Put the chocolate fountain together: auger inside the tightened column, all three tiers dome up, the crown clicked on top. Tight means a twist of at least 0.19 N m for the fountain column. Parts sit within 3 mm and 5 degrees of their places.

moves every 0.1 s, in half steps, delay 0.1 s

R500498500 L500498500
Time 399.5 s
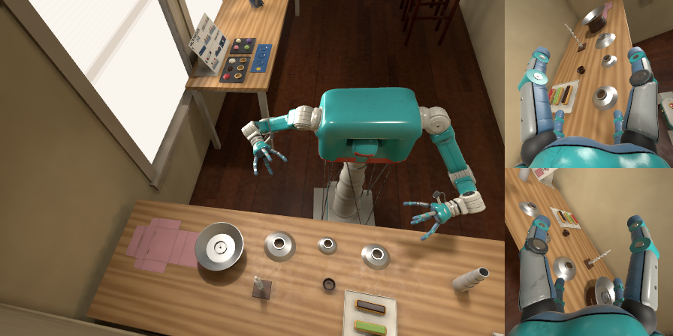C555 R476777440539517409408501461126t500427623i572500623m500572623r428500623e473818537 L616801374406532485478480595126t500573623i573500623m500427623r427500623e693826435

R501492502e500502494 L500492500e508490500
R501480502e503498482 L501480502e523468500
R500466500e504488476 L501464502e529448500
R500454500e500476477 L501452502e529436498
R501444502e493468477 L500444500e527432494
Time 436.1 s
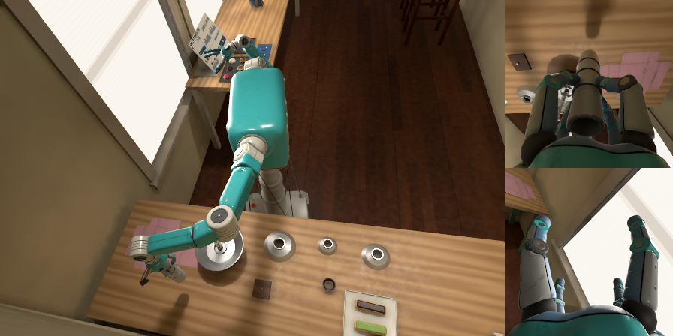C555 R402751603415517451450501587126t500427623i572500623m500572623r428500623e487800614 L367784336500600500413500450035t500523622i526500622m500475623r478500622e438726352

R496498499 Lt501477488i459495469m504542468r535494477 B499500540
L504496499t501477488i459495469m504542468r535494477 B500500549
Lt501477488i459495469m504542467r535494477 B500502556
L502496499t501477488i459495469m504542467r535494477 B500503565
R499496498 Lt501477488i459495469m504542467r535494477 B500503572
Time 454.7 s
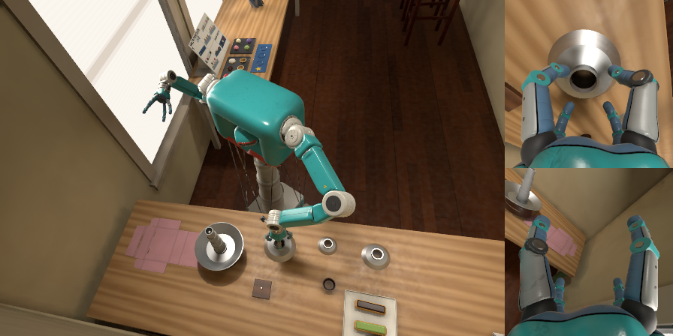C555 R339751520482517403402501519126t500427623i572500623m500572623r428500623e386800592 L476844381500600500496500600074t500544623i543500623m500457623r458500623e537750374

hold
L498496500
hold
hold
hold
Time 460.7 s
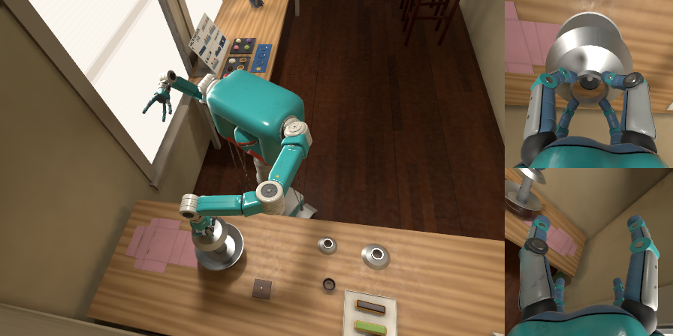C555 R339751520482517403402501519126t500427623i572500623m500572623r428500623e386800592 L405784373500600500578500562050t500532623i531500622m500469623r468500623e477729375

L504550502t500483494i475499490m500525490r525499490
L502552502t500486496i480499493m500521493r521499493
L502556502t500489496i483499494m500517494r517499494
L502554502t500490497i486499495m499515495r515499495
L502546500t500491497i488499496m499513496r513499496
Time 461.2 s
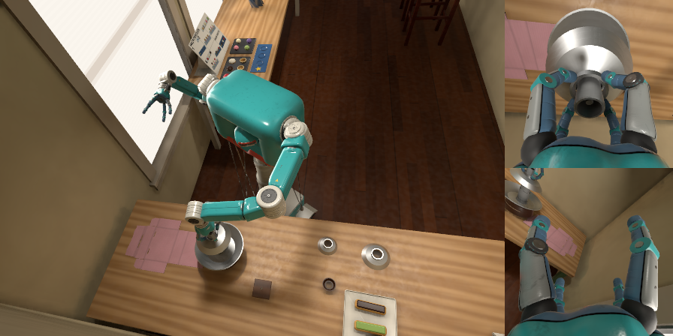C555 R339751520482517403402501519126t500427623i572500623m500572623r428500623e386800592 L405800374500600500578499562051t500533623i532500623m500468623r467500623e477736374

L500538500t500492498i489499497m499512497r512499497
L500528502t500493498i490499497m499511497r511499497
L502520502500500502500i490499497m499510497r510499497
L504508500499500512500t500494498i491499497m499510497r510499497
L504498498501500522500i491499498r509499498
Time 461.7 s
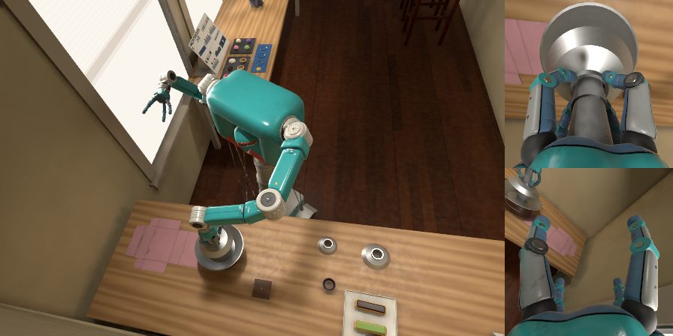C555 R339751520482517403402501519126t500427623i572500623m500572623r428500623e386800592 L405809374499600500578501562052t500533623i532500623m500468623r467500623e477742375

L508494498504500530500i491499498r509499498
L508496500504500536500t500494499i492499498m499509498r509499498
L506500500504500538500i492499498m499509498r509499498
L506500500504500536500i492499498m499509498r509499498
L506502500504500536500i492499498m499509497r509499498
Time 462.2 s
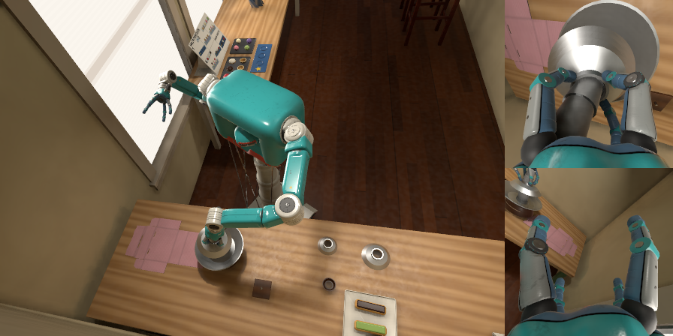C555 R339751520482517403402501519126t500427623i572500623m500572623r428500623e386800592 L406809373468595503575523562052t500533623i532500623m500468623r467500623e493745370

L506506500506500536500t500494499i493500499m500506498r508498498
L508508500506500536500r507499499
L508508500504500536500r507499498
L508512500504500534500i491500497m500507498r507499498
L508516500504500534500m500509498r507498499
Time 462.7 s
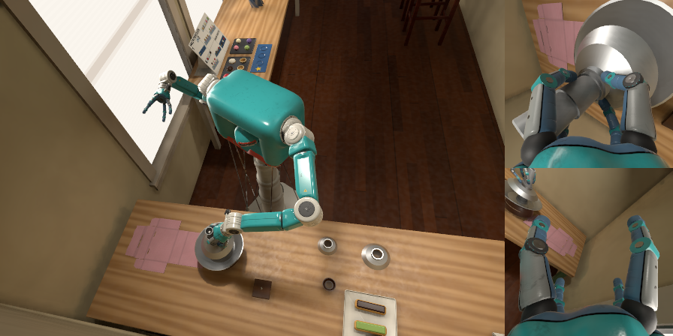C555 R339751520482517403402501519126t500427623i572500623m500572623r428500623e386800592 L407810373439579507563544564050t500532623i532500623m500469623r469500623e510752369

L508520500504500530500i491500497r507498499
L508522500504502528500t500495499r507498499
L506522500503500524500m501511497r508498499
L504520500503500518500i489499497m501512497r508498499
L502514500501500510500i488499497m501512497r507497499
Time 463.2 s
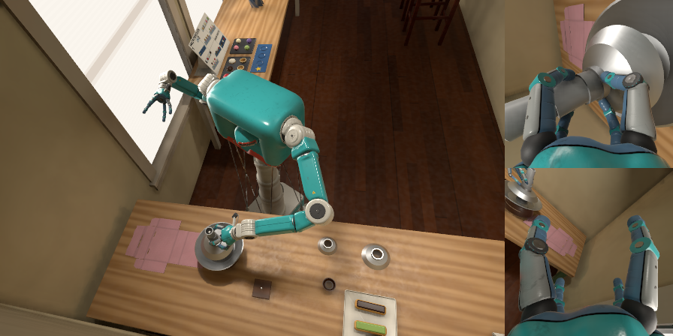C555 R339751520482517403402501519126t500427623i572500623m500572623r428500623e386800592 L409814373420560509550557565052t500531623i535500624m500466624r468500623e520760372

Lt500496499i487499497m501513496r507497498
Li487498497m502513496r507497498
L500506500502500500500i487498496m502513496r507496498
Li487498497m502512497r507496499
Li487498497m502512497r507496499
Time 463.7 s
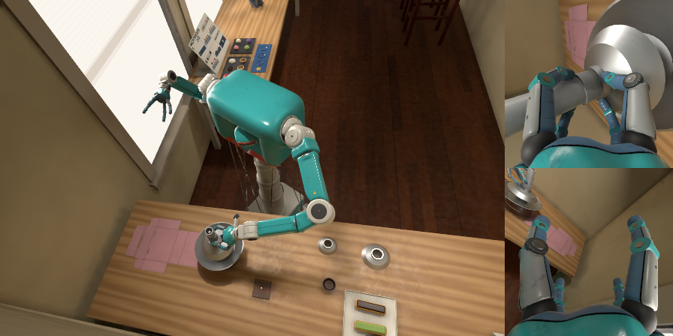C555 R339751520482517403402501519126t500427623i572500623m500572623r428500623e386800592 L409814373418557510549558565052t500531623i535500623m500466624r468500623e521762372

Lt500497500i490498498m502509498r505497499
L500502500t500499500i497499500m501503500r502499500
L500496500500498498500t500501500i501500500m500499500r499500500
Lt500502500i502500500m500498500r498500500
Lt500503500i503500500m500497500r496500500
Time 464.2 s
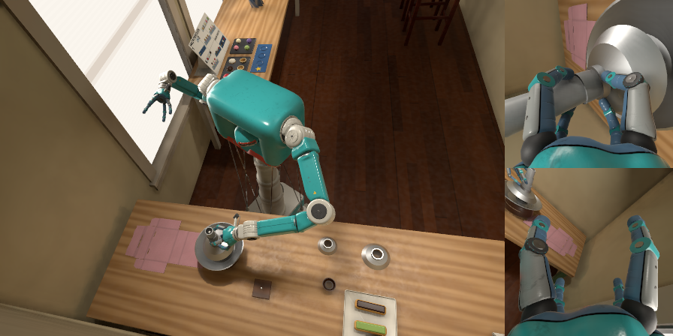C555 R339751520482517403402501519126t500427623i572500623m500572623r428500623e386800592 L409814373419558509549558566055t500533623i537500624m500464624r468500623e522761372

Lt500504500i504500500m500496500r495500500
L504494500t500512500i512500499m500489499r488500500
L520486499t500518500i516500499m500484499r482500500
L538476498t500515500i512500499
L552466497
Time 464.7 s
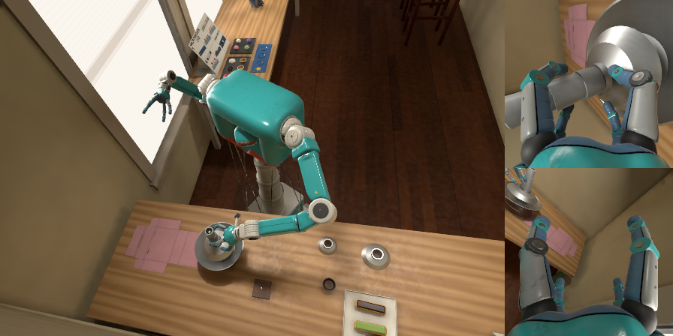C555 R339751520482517403402501519126t500427623i572500623m500572623r428500623e386800592 L412812373419558509548558566082t500547623i549500623m500453624r454500623e523760372

L558462497t500501500i500500499m500498500r497500500
L564468509506494494500i499500500
L571474524513488487500t500497500i496500500m500504500r503500500
L576484532515484481500t500494500i493500501m500506500r507500500
L580494534517482479500t500497500i496500500m500503500r503500500
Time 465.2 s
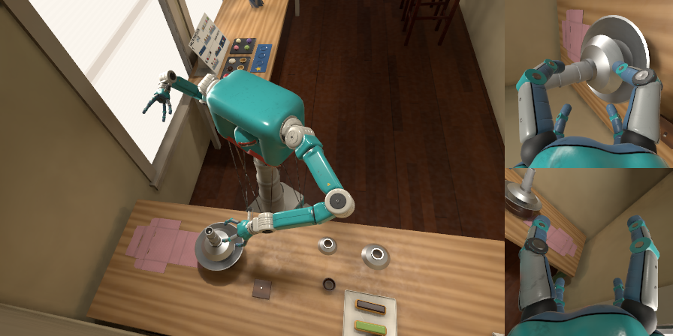C555 R339751520482517403402501519126t500427623i572500623m500572623r428500623e386800592 L429805375422563508548550572088t500550623i551500623m500449623r449500623e538749375

L581500528517480477500t500496500i492500500m500508500r508500500
L583502522517478477500t500487498i479500497m500521497r520500497
L585504519517476477500t500498500i498500500m500503500r503500500
L585506515517476477500t500499500i499500500m500501500r502500500
L585506513515476479500t500503501i507500501m500494501r494500501
